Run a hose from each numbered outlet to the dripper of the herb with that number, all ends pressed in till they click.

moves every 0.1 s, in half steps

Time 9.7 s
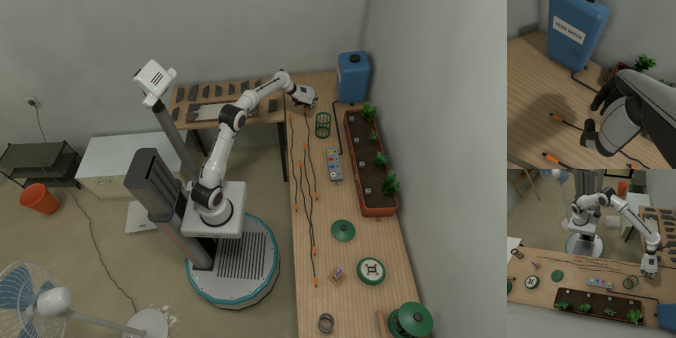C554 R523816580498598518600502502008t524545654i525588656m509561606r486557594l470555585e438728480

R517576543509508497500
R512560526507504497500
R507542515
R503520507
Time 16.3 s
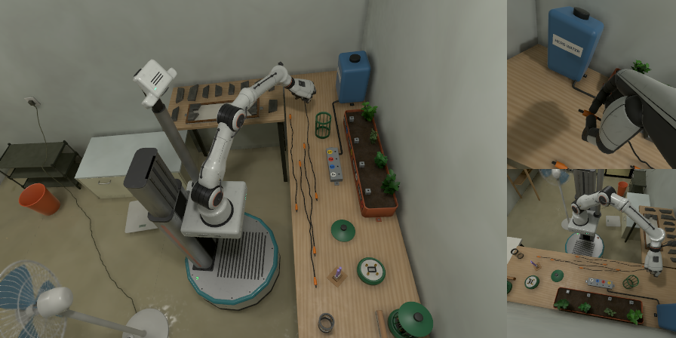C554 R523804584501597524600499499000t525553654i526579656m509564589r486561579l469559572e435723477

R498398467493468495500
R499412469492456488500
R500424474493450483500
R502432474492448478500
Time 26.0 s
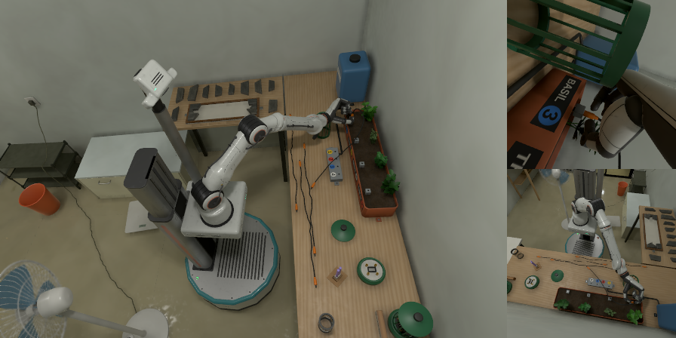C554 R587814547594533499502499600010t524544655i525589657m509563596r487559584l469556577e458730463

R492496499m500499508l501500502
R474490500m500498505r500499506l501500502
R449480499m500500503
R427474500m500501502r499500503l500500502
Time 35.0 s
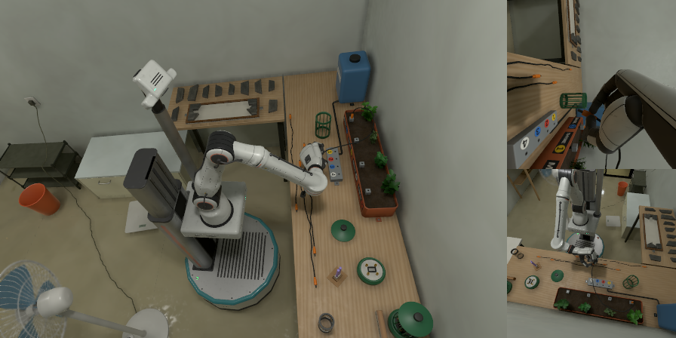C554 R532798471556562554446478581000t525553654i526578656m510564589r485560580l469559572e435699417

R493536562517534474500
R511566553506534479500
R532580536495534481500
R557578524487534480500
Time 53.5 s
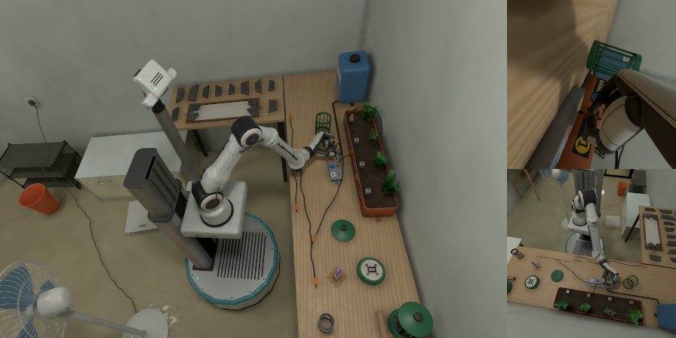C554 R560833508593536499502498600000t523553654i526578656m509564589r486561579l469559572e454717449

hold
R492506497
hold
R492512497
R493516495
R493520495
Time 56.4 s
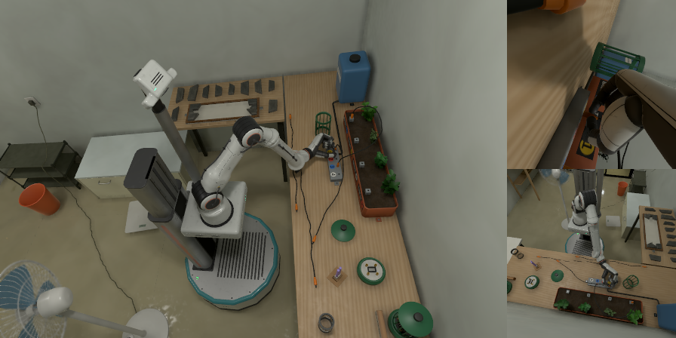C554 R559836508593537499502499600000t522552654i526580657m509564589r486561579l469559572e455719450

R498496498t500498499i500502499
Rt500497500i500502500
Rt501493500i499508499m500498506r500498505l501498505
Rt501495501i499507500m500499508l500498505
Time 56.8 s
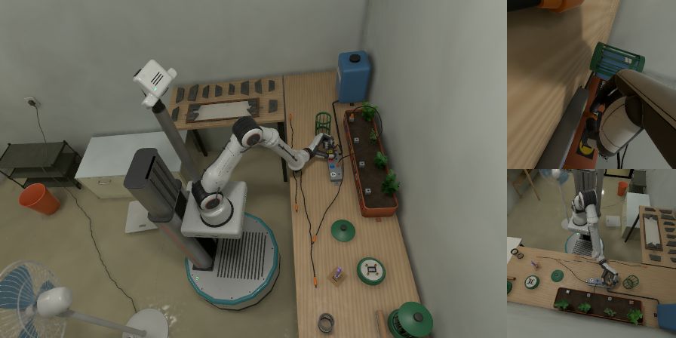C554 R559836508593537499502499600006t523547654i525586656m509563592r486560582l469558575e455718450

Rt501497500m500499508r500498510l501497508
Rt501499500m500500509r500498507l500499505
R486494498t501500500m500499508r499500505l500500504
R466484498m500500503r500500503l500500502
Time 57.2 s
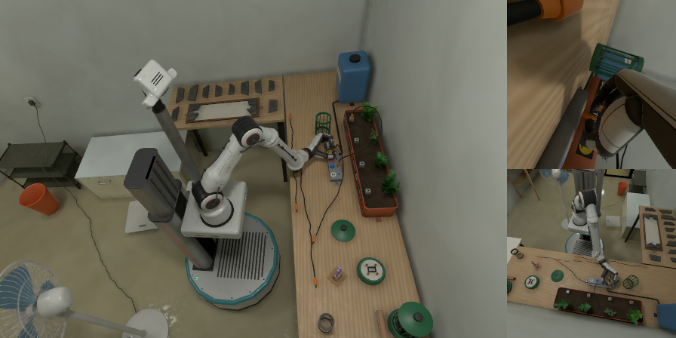C554 R558836508593537499502499600009t524545654i525589657m509562602r486558590l469556581e454718450

R449466499m500500503r500500503l501500502
R437448499500498498500l501500502
R436436481504494499500r500499502l501500502
R442426449510488500500
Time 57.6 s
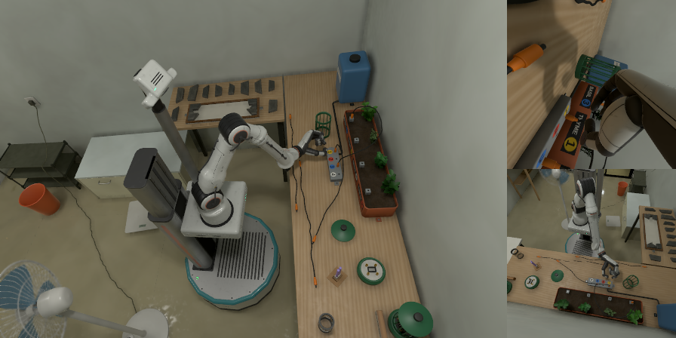C554 R546826507593536502499497600009t524545654i525589657m509562605r486558593l470556584e444708446

R457434420514484500500l500499501
R471448398514484502500
R481458385515484505500
R486464382515482509500
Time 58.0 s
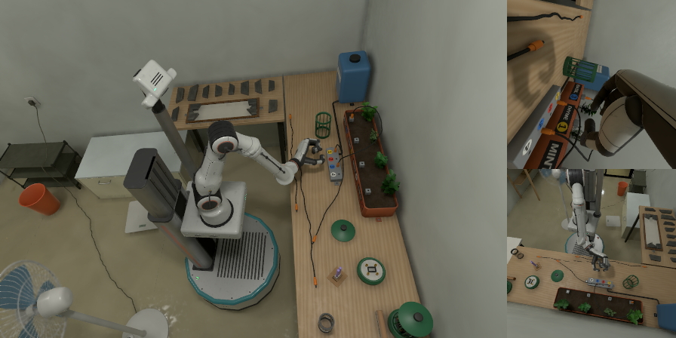C554 R538813488591537517487486598009t524545654i525589657m509562605r486557594l469555585e435700429

R485472378512478512500l501500500
R485482376507476515500
R486494378503472519500
R487506384496468522500
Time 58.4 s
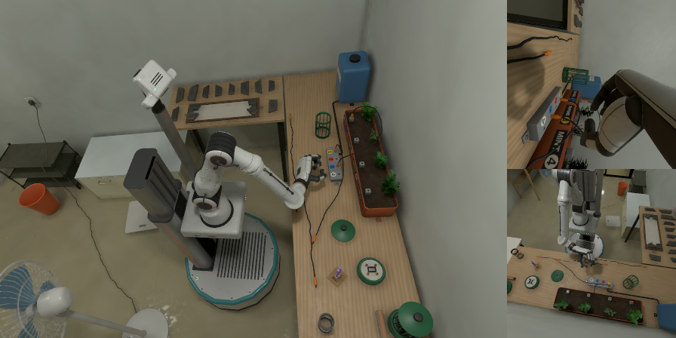C554 R534809463582544537470477593009t524545654i525589657m509562605r486557594l470555585e435699415

R489514388486462524500
R490516395477460527500
R490518403469460525500
R491516409461460524500
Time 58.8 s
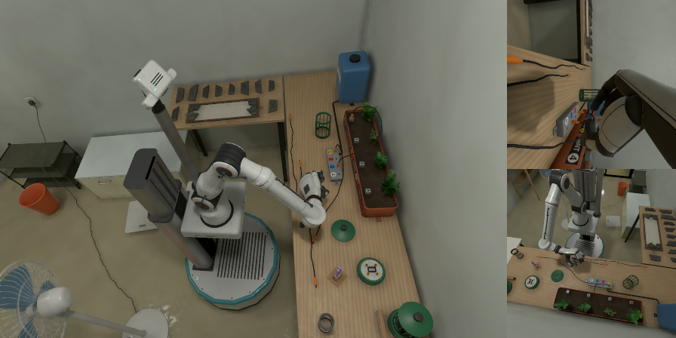C554 R529814439555565552443484581009t524545655i525589657m509562605r486557594l470555584e441704406

R492514419457462523500
R492514428455466523500
R492514430454470522500
R492514430452472522500
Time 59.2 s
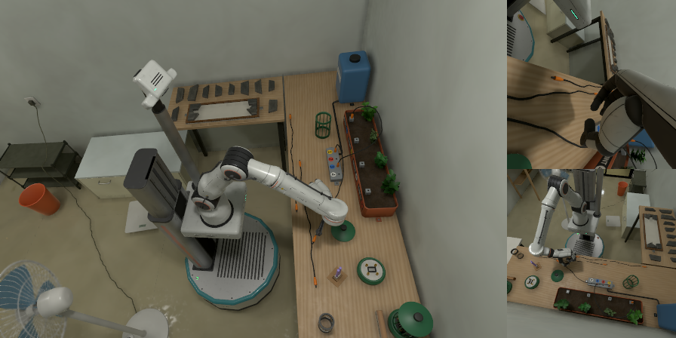C554 R526818424534585541427495569009t524545655i525589657m509562605r486557594l470555584e448708405

R491520434454474522500
R492526438451476524500
R492534438451478526500
R492540440451478526500
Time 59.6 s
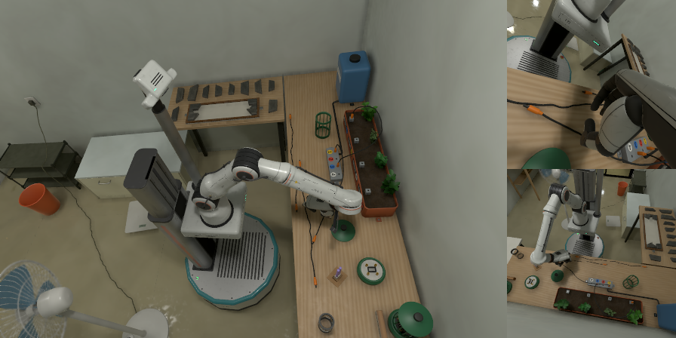C554 R523825409511598514416502554009t524545655i525589657m509562605r486557594l470555584e456714407

R493546444453480524500
R494548452458482521500
R494542462466486519500
R495534473475490514500
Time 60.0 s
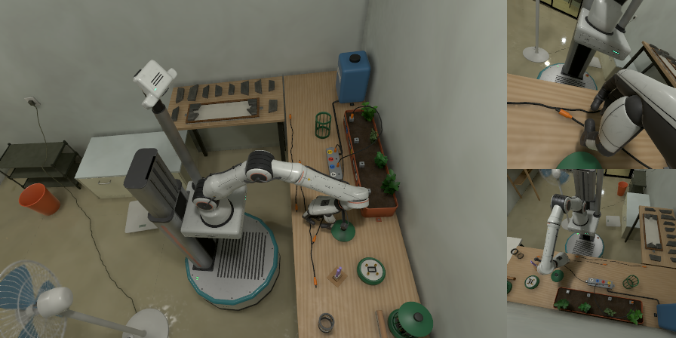C554 R521835396493598484408500540009t524545655i525589657m509562605r486557594l470555585e466723410

R497522481483494507500
R497508491
hold
hold
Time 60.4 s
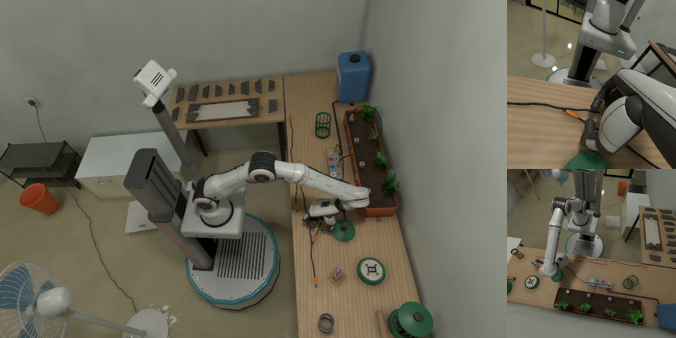C554 R520837395491597479408500539009t524545655i525589657m509562605r486557594l470555585e469726411

R498498500500500500500
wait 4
R498500500
hold
hold
hold
R487512480500502500500
R477526459500506500500
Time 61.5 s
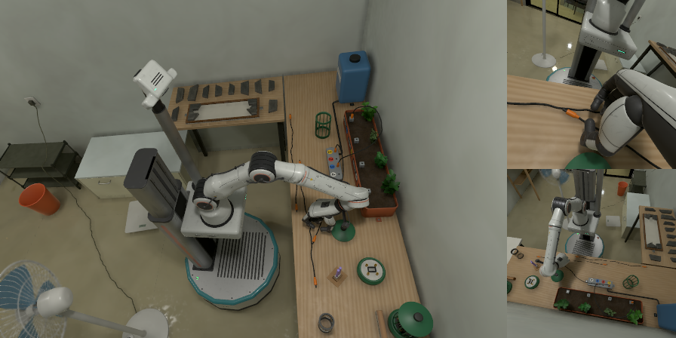C554 R519838393491597478408500539009t524545655i525589657m509562605r486557594l470555585e469726410

R475530457500506500500
R481528468500506500500
R489524484
R495522493
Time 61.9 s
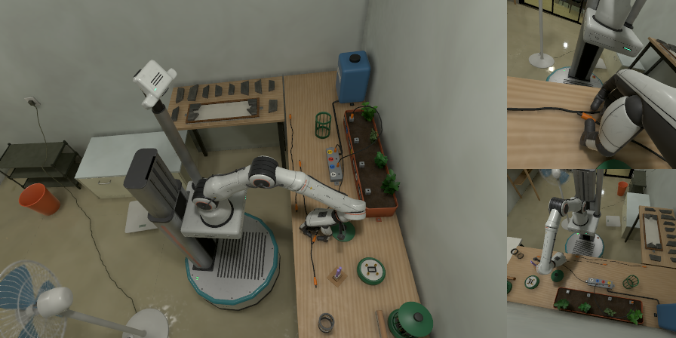C554 R515845386489597479410499543009t524545655i525589657m509562605r486557594l470555585e469727406

R507510495500496498500
R518502491500494498500
R522498490500492500500
R522500490500492500500
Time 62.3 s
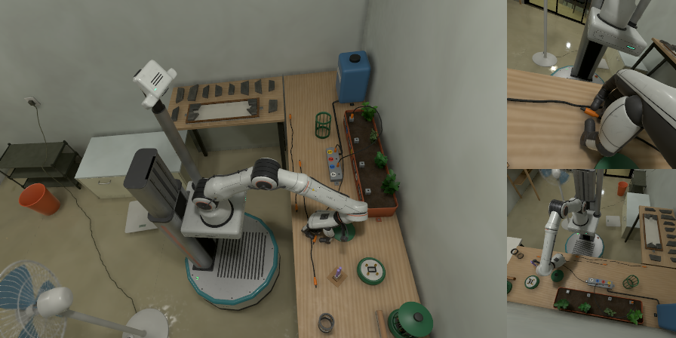C554 R519847384490597479408499540009t524545655i525589657m509562605r486557594l470555585e471731406

R522498490498492500500i500499500
R520500489498492500500
R509506495
R498512500
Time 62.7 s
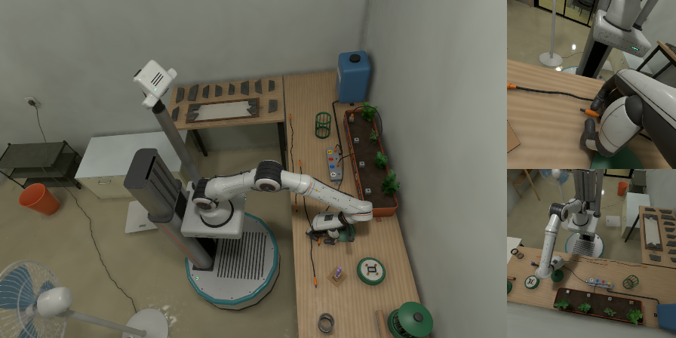C554 R523847382491597478406499535009t524545655i525589657m509562605r486557594l470555585e474734406

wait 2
R498504500
hold
R498502500
R498500500
R498498500t500502501i500498501
Rt500504500i500495500
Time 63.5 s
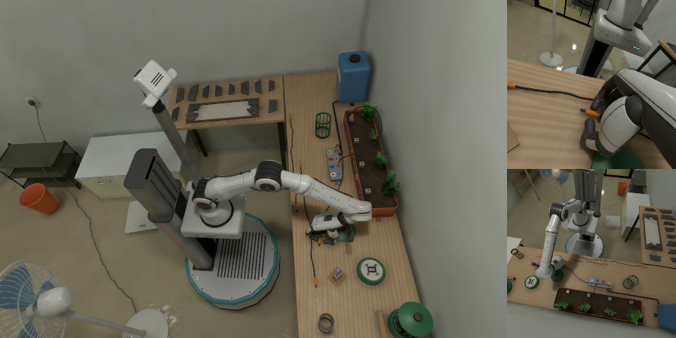C554 R523848383491597478406500535008t524545654i525588656m509562605r486557594l470555585e474734406

R498498500t500504500
Rt500504500i501495500
Ri501495500
Rt500503500i501495500
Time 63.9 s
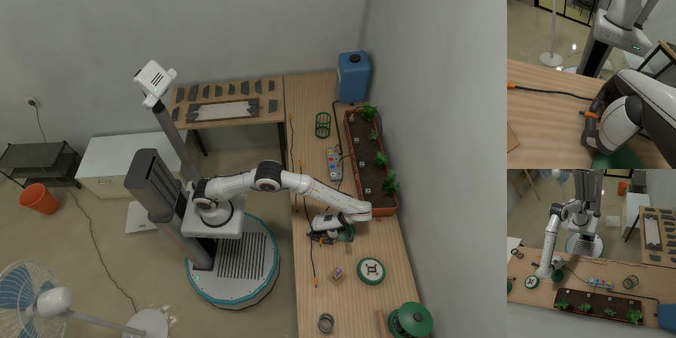C554 R522848382491597478406500535001t524550655i526583657m509562605r486557594l470555585e474734406

Rt500503500i500499500
Rt501507496i501492495m500500498r500500498l500500499
Rt502517491i503483490m500500495r500500496l500500496
Rt503523486i505476484r500500496l501501496
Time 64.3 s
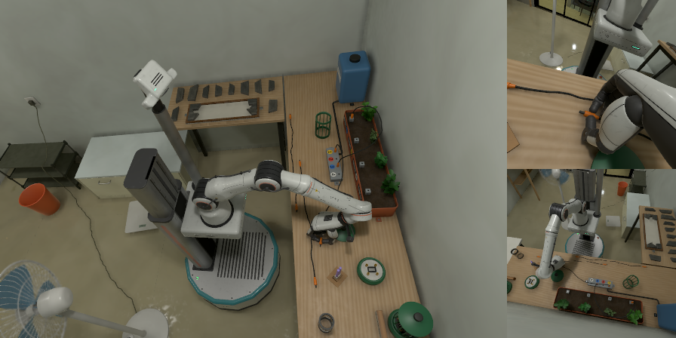C554 R522848383491597478406500535000t525553654i526579656m509562603r486557592l470556583e474734406

R498496500i505478486m500500495r500500496l501501496
R498490500t503524487i505477486m500500496r500500496l501501496
R498480502m500500496r500500496
R498472502m500500496r500501496l500501497
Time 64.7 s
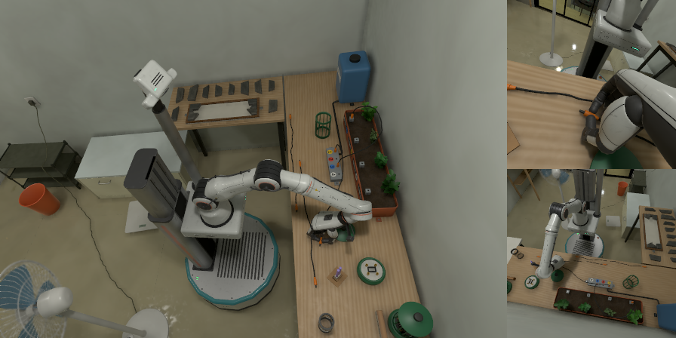C554 R522847383491597478406500535000t525553654i526578656m509562598r486557587l470557578e473733406

R498470500m500500496r500501496l500501497
R498478498m500500496r499501496l500501497
Rm500500496r499501496l500501497
hold
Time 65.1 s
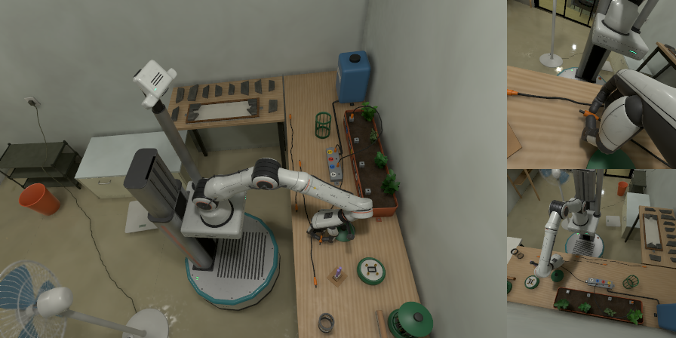C554 R522842383492597478406500535000t525553654i526578656m510562593r486558582l470558574e472731406

Rm500501497r500502498l500501498
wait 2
Rm500501500r499502499
R498496502502500498500
R499480504507506493500
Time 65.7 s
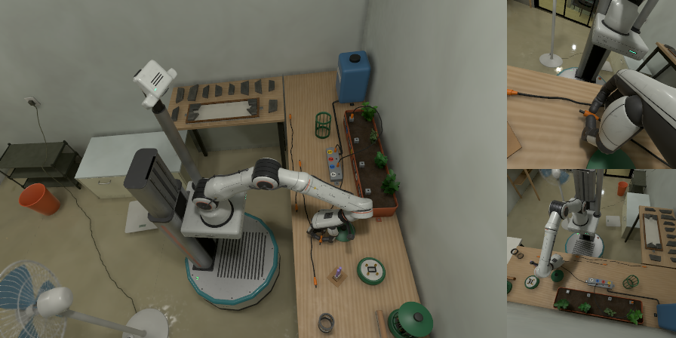C554 R522842383491597478406500535000t525553654i526578656m510563589r486560580l469559572e471730406

R499458504515512486500
R501438506522516477500
R502428513529518473500
R503420519534522467500
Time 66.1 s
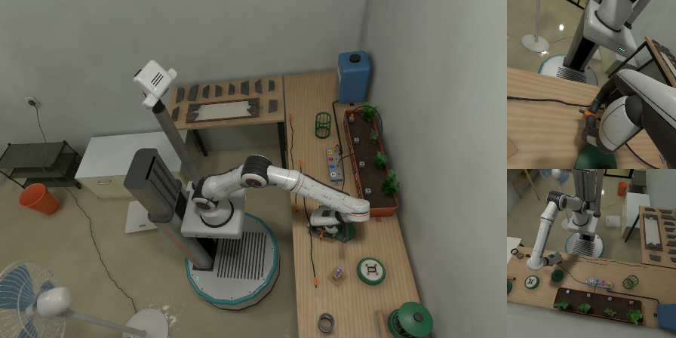C554 R524830386506600494412508546000t525553654i526578656m510564589r485561579l469559572e461719403

R506422525537524464500
R509420532539524462500
R510428538539522462500
R515432545539524460500
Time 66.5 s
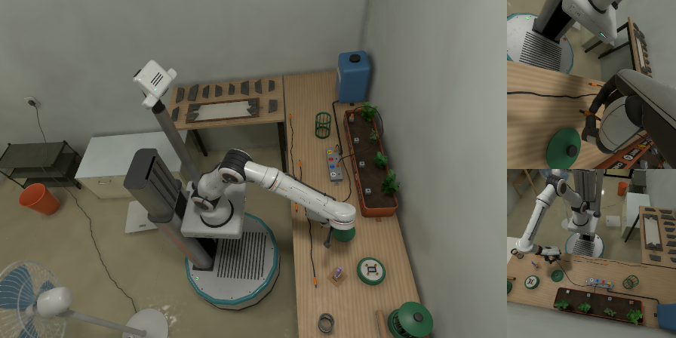C554 R528813394535592517425517564000t525553654i526578656m510564589r485561579l469559572e444706402

R516438551537524462500
R518442558537524462500
R521444565537524460500
R523448569537526460500
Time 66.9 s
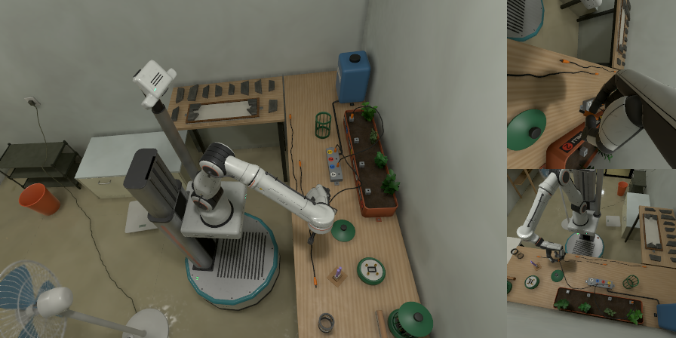C554 R533801405560575528442517579000t525553654i526578656m510564589r485561579l469559572e430699405

R526450575535528459500
R529448582531530459500
R531444589529532458500
R534444595525530460500
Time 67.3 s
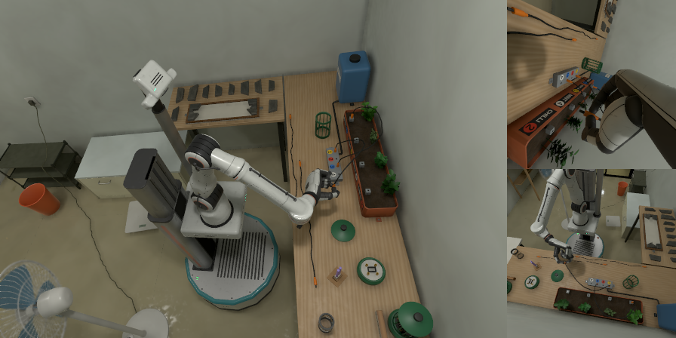C554 R541788422585546525466511593000t525553654i526578656m510564589r485561579l469559572e418695412

R538448600521530463500
R541454602516528466500
R545460607511524471500
R546468609508522479500
